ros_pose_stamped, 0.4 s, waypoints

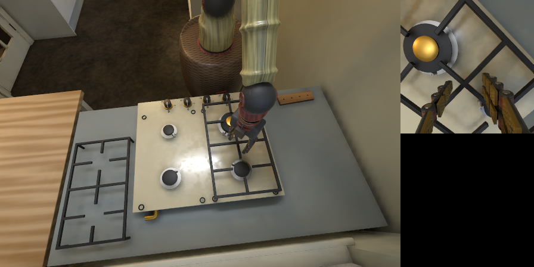R 548 -24 114, 0 0 -100, 76 65 0, 59. Base. Camera 781 -193 747, -42 5 -91, 18 98 -4
pose: {position: {x: 0.5484, y: -0.0238, z: 0.1139}, orientation: {x: 0.419, y: 0.908, z: 0.000, w: 0.001}}
gripper: {position: 0.0585}
base: {forward: 0.0000, left: 0.0000, turn_left: 0.000}

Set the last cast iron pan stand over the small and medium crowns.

pose: {position: {x: 0.5537, y: -0.0869, z: 0.1462}, orientation: {x: 0.419, y: 0.908, z: -0.001, w: 0.000}}
gripper: {position: 0.0665}
base: {forward: 0.0001, left: 0.0000, turn_left: 0.000}
